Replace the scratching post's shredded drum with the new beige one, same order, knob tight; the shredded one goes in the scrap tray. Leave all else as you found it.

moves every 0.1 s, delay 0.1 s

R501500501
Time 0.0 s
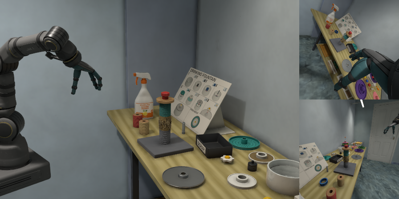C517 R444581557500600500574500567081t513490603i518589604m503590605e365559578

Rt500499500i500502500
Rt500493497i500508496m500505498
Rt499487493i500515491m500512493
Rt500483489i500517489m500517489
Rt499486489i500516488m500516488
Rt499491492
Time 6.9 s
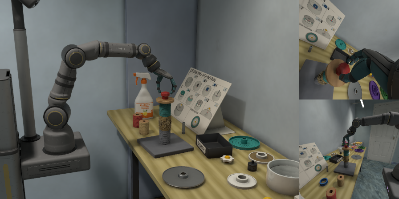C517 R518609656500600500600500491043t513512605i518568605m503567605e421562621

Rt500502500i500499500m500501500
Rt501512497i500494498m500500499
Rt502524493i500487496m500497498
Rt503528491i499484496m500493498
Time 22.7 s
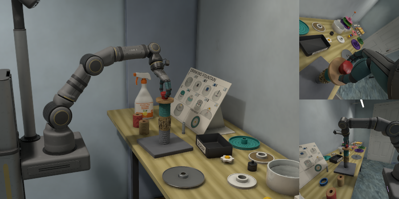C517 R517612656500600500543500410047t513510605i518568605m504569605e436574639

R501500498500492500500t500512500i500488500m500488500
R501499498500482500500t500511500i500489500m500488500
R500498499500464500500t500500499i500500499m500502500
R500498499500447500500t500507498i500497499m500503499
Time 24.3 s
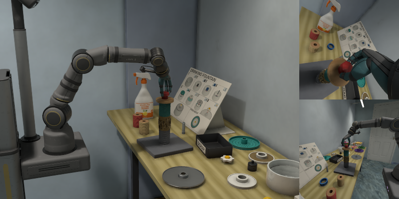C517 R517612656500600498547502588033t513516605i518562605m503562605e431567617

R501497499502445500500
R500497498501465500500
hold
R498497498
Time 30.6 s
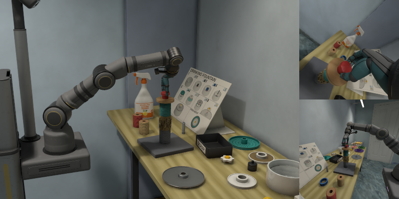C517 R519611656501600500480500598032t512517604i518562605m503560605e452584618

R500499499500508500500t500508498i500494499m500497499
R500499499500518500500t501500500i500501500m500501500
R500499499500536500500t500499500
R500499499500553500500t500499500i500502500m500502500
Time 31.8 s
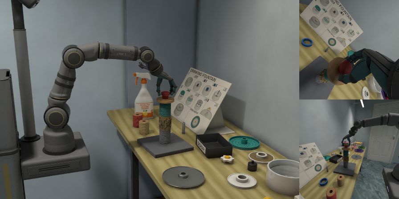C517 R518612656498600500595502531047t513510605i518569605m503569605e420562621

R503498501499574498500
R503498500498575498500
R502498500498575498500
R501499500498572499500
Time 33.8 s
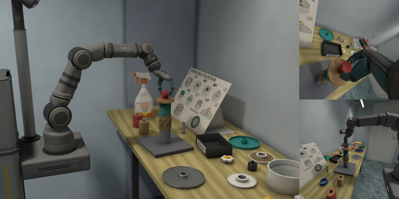C517 R518611656499600500589501455034t513517604i517562605m504562605e425565629

R501499499501427499500t500516497m500494499
R501499498501427499500i500488498
R502499499501427499500
R502499499501427499500
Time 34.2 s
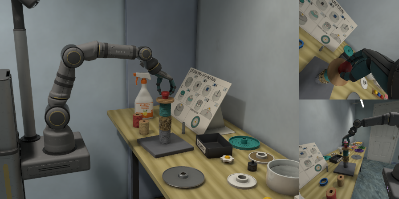C517 R518611656499600499595501531032t513518605i518563605m503562605e420562621

R502499499501426499500
R502499499502426500500e559531483
R502499500502428500500
R502499500502431501500
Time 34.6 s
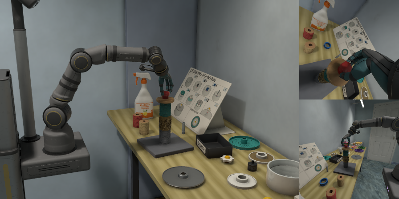C517 R518611656500600498547501588032t513517605i518561605m503561605e432567617

R501499499501448501500
R500500499501468501500
R499500498
hold
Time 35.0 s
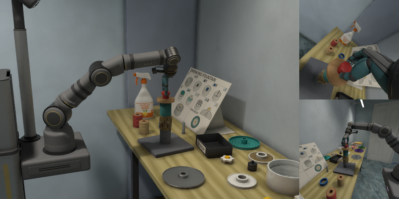C517 R519611657501600500488500599032t514516605i518561606m503561605e449581617

hold
hold
R500500499500508500500t500514497i499491498m501496499
R500499499500518500500t500506499i500496499m500498499
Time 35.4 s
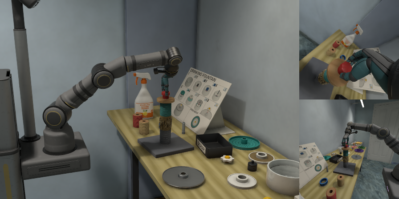C517 R518611657500600500484500599032t513517605i518561606m503561605e451582617

R500499499500536500500t500499500i500501500m500501500
R500499499500552500500i500501500
R500499498500564500500t501498500i500502500m500502500
R500500498500570500500t501498500i500502500m500502500
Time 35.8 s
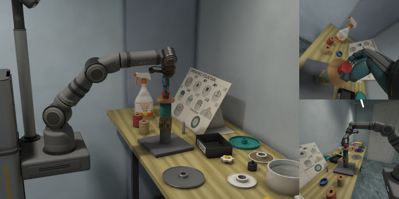C517 R518611657500600500512500599036t512515605i518563606m503563605e442574615

R500500498500572500500t501496500i500504500m500504500
R500500499501572499500t500495500i500506500m500506500
R500499499501572499500i499505500
R500498500501571498500i499502500m500502500
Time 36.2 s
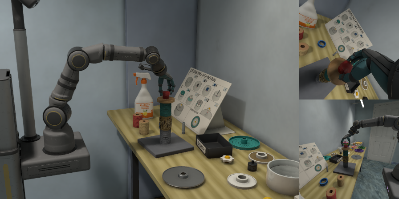C517 R518611656499600499577502564043t513511605i518567606m503567605e425564619

R501498501500571499500
R501498501500572498500i500499500
R502498500499573498500
R502499500499573498500
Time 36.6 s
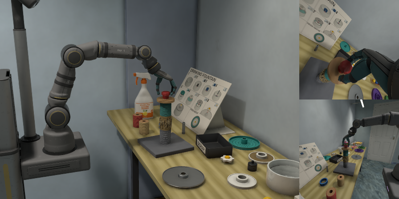C517 R518611656498600500600502495048t513509605i518569606m503569605e420563624

R502499500499574499500t500501500
R501500500499570499500
R500500500498552500500
R499500500498531500500
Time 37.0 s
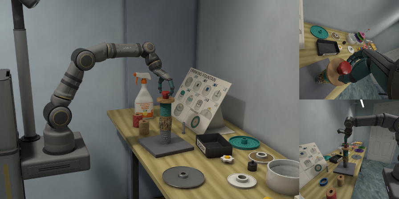C517 R518611656500600501568501427047t513510605i518569606m503569605e431569634

R499500500
hold
hold
hold
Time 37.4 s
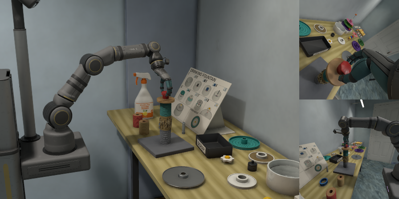C517 R518611656500600500546500411047t513510605i518569606m503569605e436574639

R501501500t500502500i500497500m500497500
R502501500500498500500t500508500i500492500m500492500
R502500501500492500500t500511500i500488500m500488500
R501499500500482500500t500511500i500494500m500490500
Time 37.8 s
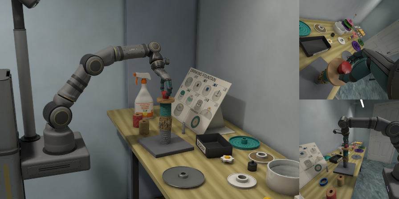C517 R518611656500600499547500412038t513514605i518564606m503564605e437575639

R501498500500464500500t500501500m500499500
R500499500501448500500t500507498i500494498m500499498
R500499500500436500500t501514497i500490498m500497498
R500499500500430500500t502519495i500488497m500495498
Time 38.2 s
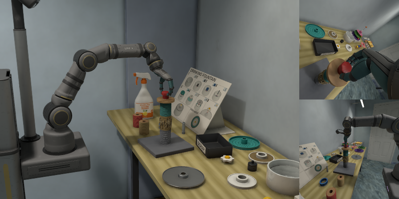C517 R519611656499600500576500435034t512515605i518562606m503561605e431569634

R500499500500428500500
R500499500500428499500i499487497m501494499
R500499499500428499500i499486497
R501499499500428499500
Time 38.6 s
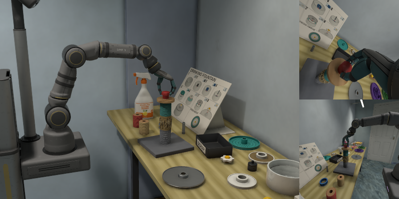C517 R518611657499600500600501504032t513517604i518562606m503561605e421563624

R501499500500428499500
R501499500501427499500
R501499500501427500500
R501499500502427500500
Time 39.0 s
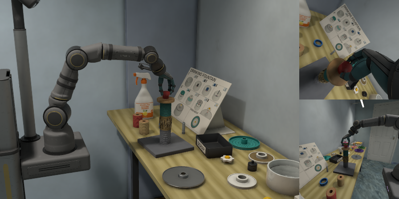C517 R519611657500600498570501572032t513517604i518562606m504561605e425564619

R501499500501429500500
R500498500501432500500
R500499499501448500500
R500499499500468500500
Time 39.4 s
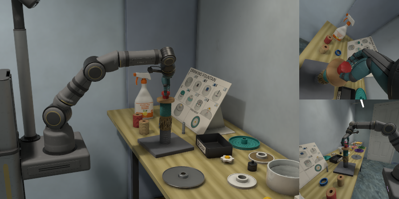C517 R519611657500600500511500599032t514516604i518561606m504560605e443574616

hold
hold
hold
hold
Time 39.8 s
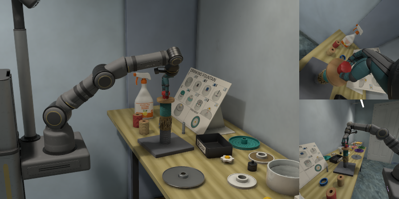C517 R519611657500600500483500599032t514516604i518561606m504560605e452583618

R499499499500508500500t499516497i499489498m500496499
R500499499500518500500t500507499i500495499m500498499
R500499499500537500500t500499500i500501500m500501500
R500499499500553500500t501499500m500501500
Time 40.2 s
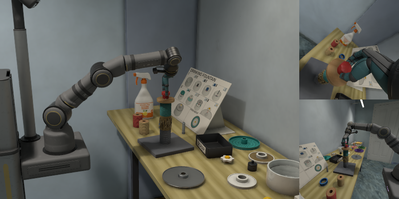C517 R519611657500600500489500599033t513516605i518561606m504560605e450581617

R500499499500565500500t501498500i500502500m500502500
R499500498500570500500t501499500i500502500m500503500
R499500498500572499500t501496500i500505500m500505500
R500499498500572499500t500495500i500506500m500507500
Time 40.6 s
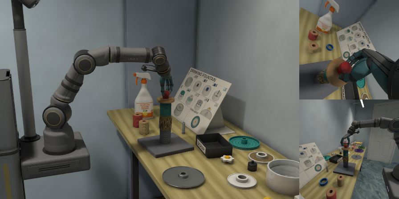C517 R519611657499600499547501588038t514513605i518564606m504562605e433568617

R500499499501572499500t499497500m500505500
R500498500501571499500i500502500
R501498501500571498500
R501498501500572498500
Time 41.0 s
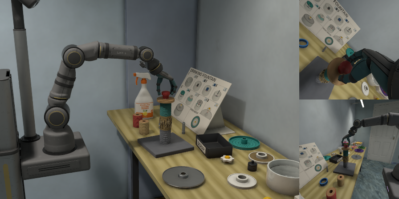C517 R518611656498600500595502531047t514509605i518569606m504569605e421562621

R502498501499573498500
R502498500499573498500
R502498500498573499500
R501499500498570499500
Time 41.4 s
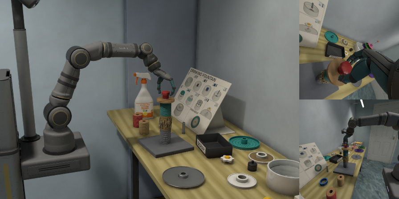C517 R518611657499600501591502458047t513509605i518569606m504569605e424565628

R500500500498552500500
hold
hold
hold
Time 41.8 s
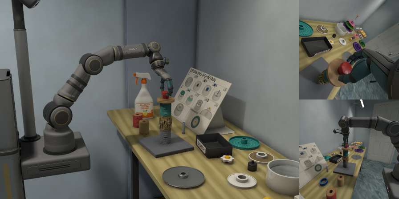C517 R519611657500600500548500412047t513509605i518569606m504569605e436574639

R500500500500501500500
hold
hold
Rt499503500i500498500m500497500
R501501499500499500500t499509500i500493500m500491500
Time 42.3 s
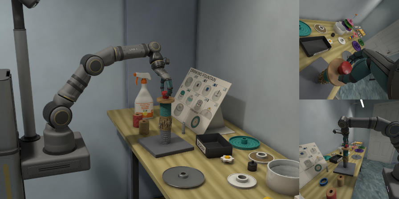C517 R519611657500600500546500411047t513509605i518569606m504569605e437575640

R501500499500492500500t500512500i500488500m500488500
R501499499500482500500t500506500i500493500m500495500
R500498499500464500500t500505499i499497499m500499499
R500499500500448500500t501512497i499494498m500498498
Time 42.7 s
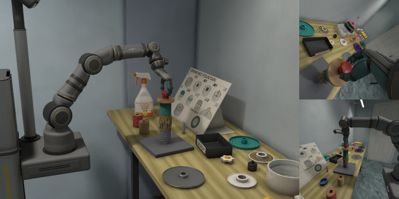C517 R519611657500600500555500416034t513515605i518562606m503561606e435574639

R500499499500436500500t501517496i499491497m500495498
R500499499500431500500t501511498i500494499m500497499
R500498499500429499500t500512498i500493499m500496499
R500498499500429499500t500513497i500492499
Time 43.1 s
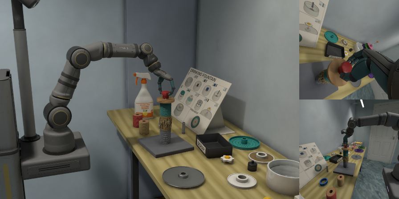C517 R519611657499600500594501467033t513517604i518562605m503562605e425565629

R501498499500429499500t500515497i500490498m501495499
R501499499500429499500
R502498499501428499500
R502498499501428499500
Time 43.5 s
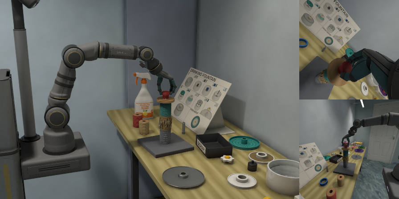C517 R518611657499600498592502540033t513517604i518562605m504562605e421562622

R502498500502428500500e548522481
R502498500502428500500
R501498500502429501500
R501498500502432501500
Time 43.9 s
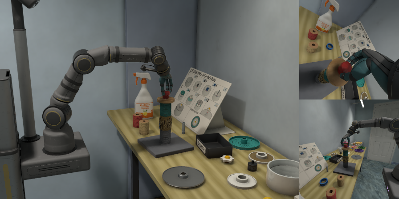C517 R519611657500600498539502592033t513516605i518561605m504561605e432567617

R501499499502448501500
R500499499501468500500
hold
hold
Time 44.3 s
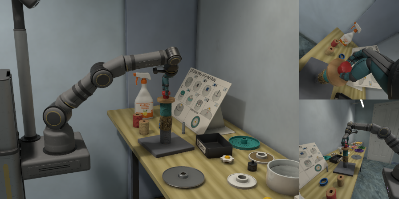C517 R519611657501600500487500599032t513517605i518562605m504561605e450581616

Rt499514497i499493499m500496499
Rt499510498i499495499m500497499
R500499499
hold
R500499499500503501500t500506499i500496499m500498499
R500499499500510501500t500501500i500499500m500499500
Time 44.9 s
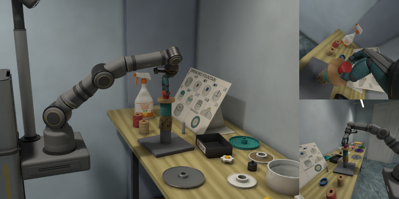C517 R519611657501600500485500599033t513517605i518563605m504562605e451583617

R500499499500523500500t500499500i500501500m500501500
R500499500500541500500t500498500i500501500m500501500
R500499499500556500500t500498500i500502500m500502500
R499499499501565500500t500497500i500503500m500503500
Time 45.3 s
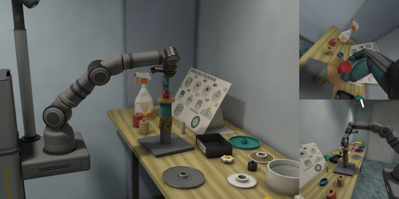C517 R519611657500600500503500600036t512515605i518564605m503563605e446577615

R500500498501570499500t501494500i500505500m500506500
R500500498500571499500t500495500
R500500499500571499500t500497500m500503500
R500499500501571499500
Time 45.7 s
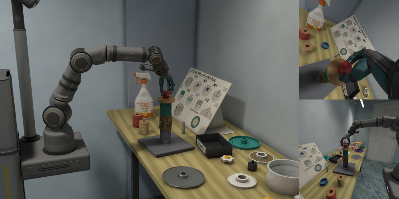C517 R519611657499600499568501574046t513510605i518568605m503568606e427565618

R500498501501571499500
R501498501500571499500
R502498500499571499500
R502499500499571498500t500501500
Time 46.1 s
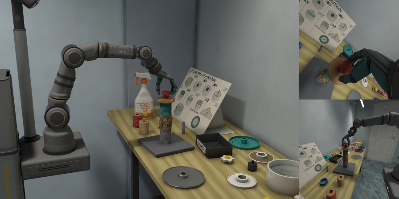C517 R518611657498600500600502508048t512509605i518569605m503569606e420562623

R502499499498572498500
R502499500498572499500
R501499500498565499500
R500500501498545500500
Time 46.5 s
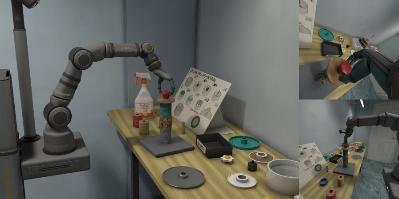C517 R519611656499600501584501446047t512510605i518569605m503569606e428567632

hold
R498500500499509500500
hold
hold
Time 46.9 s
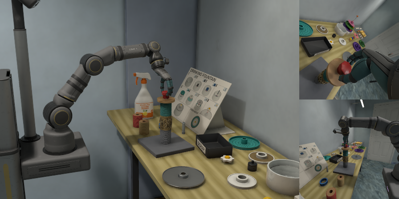C517 R519611657500600500549500413047t512510605i518569605m503569606e437575639

hold
R501501500t500504500i500495500m500495500
R502501500500499500500t500510500i500490500m500490500
R502500500500492500500t500512500i500488500m500488500
R502499500500482500500t500502500i500498500m500499500
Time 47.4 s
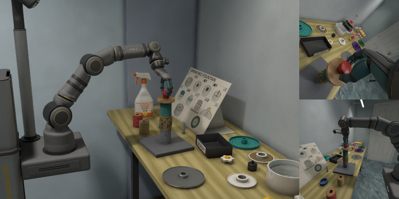C517 R519611657500600499548499412039t512514605i518565606m503565606e437575639

R501499499501464500500t501506499i499496499m500500499
R501499500500448500500t502513497i499493498m500499498
R500499499500437500500t502516496i500491498m500496498
R500499499500431500500t501518496i500489498m500494499
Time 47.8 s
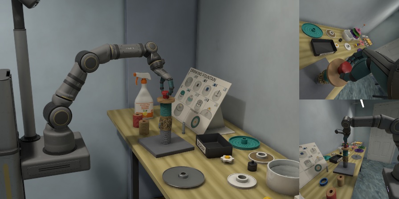C517 R519611657500600500571500430034t513516605i517562605m503562605e431569634

R500499499500430500500i500488498
R500499499500429500500
R500499499500429499500
R501499499501429499500t500516496m501494498
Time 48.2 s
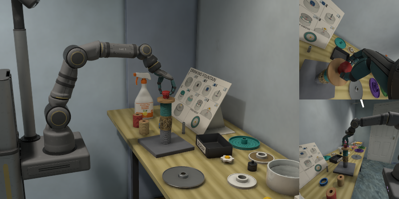C517 R519611657499600499600501496032t513517605i518562606m503561605e421563624

R501499499501429499500
R501499499501429499500
R501499500501428500500
R501499500501428500500
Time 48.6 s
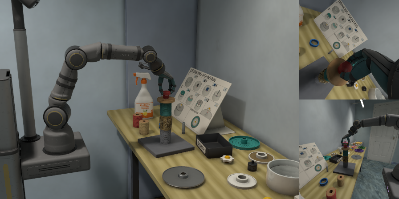C517 R519611657499600498582501557032t513518605i518562606m503562605e425564619

R501499500502429501500
R501499500502432501500
R501499499501449501500
R500500499501469500500
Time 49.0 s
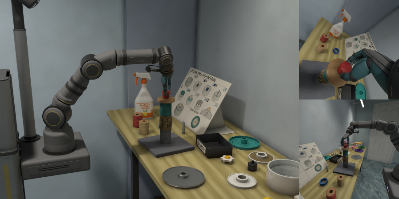C517 R519611657500600499512501599032t513516605i518561606m504560605e443575616

R499500498500486500500
hold
Rt499514497i499492498m500497500
R500499499t500512497
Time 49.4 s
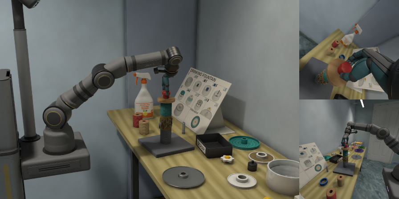C517 R519611657501600500485500599032t513517605i518561606m504561605e451583617

hold
Rt500512498
hold
R500499499500501500500t500510498i500493499
R500500499500507500500t500504499i500497499m500498499
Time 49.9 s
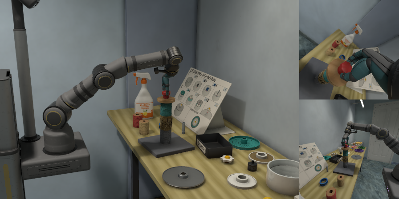C517 R519611657500600500485500599033t512517605i518562605m503561606e452583618

R500499499500515500500t500500499i500501500m500501500
R500499499500532500500t500499500
R500499499500549500500t500499500i500502500m500502500
R500499499500562500500t500498500i500502500m500502500
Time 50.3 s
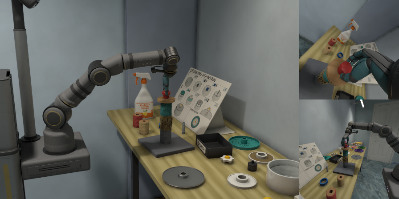C517 R519611657500600500503500600036t512515604i518563606m503563606e448579616

R499500499500568500500t501496500i500505500m500505500
R499500499500570500500t501495500m500506500
R500500499501571499500m500504500
R500499499501571499500t500498500
